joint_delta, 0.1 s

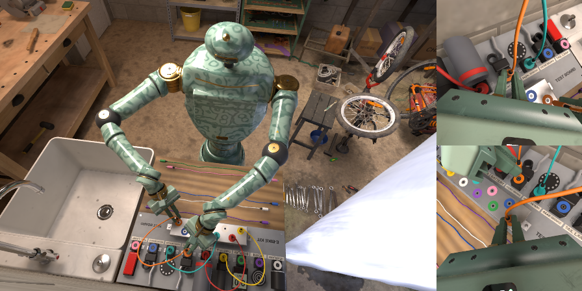R joints 89 45 -94 97 93 -50 17, 585 -134 85, 39 47 -79, 77 -64 0, 11. L joints 95 -2 -108 47 103 -44 24, 691 -61 82, 48 -39 -79, -64 -77 -1, 11. Torso joints 319. Base. Camera 823 40 997, -55 -5 -83, -13 99 3

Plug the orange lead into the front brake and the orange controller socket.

R497498500498497502500489 L498500500499499501498489
